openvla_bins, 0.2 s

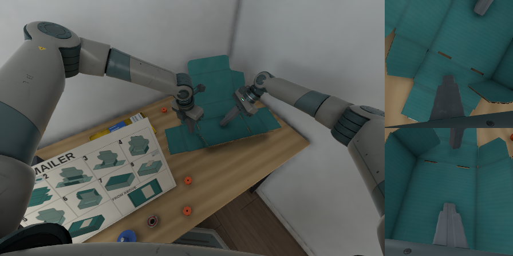R 150 -24 837, -56 62 55, -28 -77 57, 0. L -4 7 792, 12 56 82, 77 47 -43, 0. Base. Head 5 53. Camera 1475, 0 -60 -80

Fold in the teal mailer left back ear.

128 128 128 128 128 128 0 102 113 139 134 86 80 0 128 128 128 128 128
